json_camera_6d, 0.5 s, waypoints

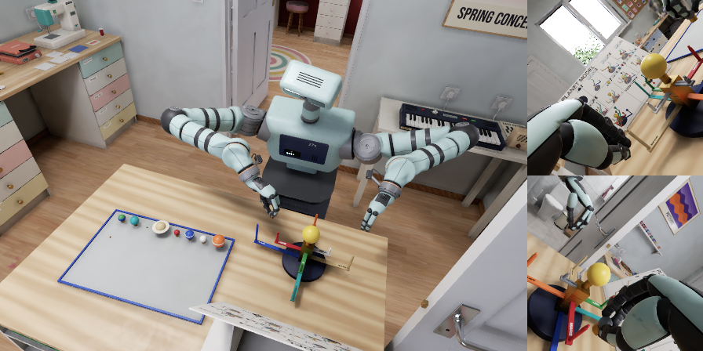R 22 107 959, 16 88 46, 67 24 -70, 7, tips 13 30 104, 21 50 105, 5 50 105. L 307 155 960, -25 88 41, 50 -24 83, 0, tips 13 -35 104, 20 -42 105, 5 -41 105. Base. Camera 888, 7 -74 -67
{"right": {"position": [0.022, 0.107, 0.959], "rotation": [0.727, -0.418, 0.545, 0.668, 0.243, -0.703], "gripper": 0.007, "thumb": [0.013, 0.030, 0.104], "index": [0.021, 0.050, 0.105], "middle": [0.005, 0.050, 0.105]}, "left": {"position": [0.307, 0.155, 0.960], "rotation": [-0.829, -0.415, 0.376, 0.499, -0.243, 0.832], "gripper": 0.000, "thumb": [0.013, -0.035, 0.104], "index": [0.020, -0.042, 0.105], "middle": [0.005, -0.041, 0.105]}, "base": [0.000, 0.000, 0.000]}

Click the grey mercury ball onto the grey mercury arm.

{"right": {"position": [0.147, 0.126, 0.955], "rotation": [0.616, -0.489, 0.618, 0.762, 0.170, -0.625], "gripper": 0.000, "thumb": [0.014, 0.041, 0.100], "index": [0.019, 0.043, 0.102], "middle": [0.005, 0.046, 0.102]}, "left": {"position": [0.308, 0.155, 0.960], "rotation": [-0.828, -0.416, 0.376, 0.500, -0.242, 0.832], "gripper": 0.000, "thumb": [0.014, -0.037, 0.104], "index": [0.019, -0.040, 0.105], "middle": [0.005, -0.040, 0.104]}, "base": [0.000, 0.000, 0.000]}
